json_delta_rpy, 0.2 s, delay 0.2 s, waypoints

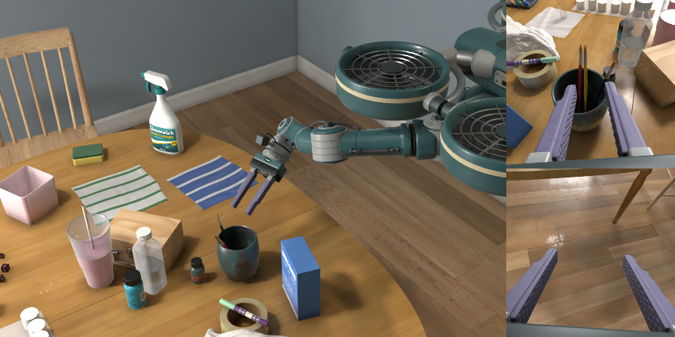R 308 -75 142, 34 63 -70, 92 -36 12, 80. L 323 534 175, -25 82 -52, 94 32 5, 34. Camera -913 1193 1255, 72 -40 -57, -52 -85 -5

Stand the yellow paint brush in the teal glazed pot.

{"left": {"position": {"x": 17.6, "y": -22.1, "z": 11.6}, "rotation": {"roll": -15.8, "pitch": -4.0, "yaw": 5.6}, "grip": 0.50}}
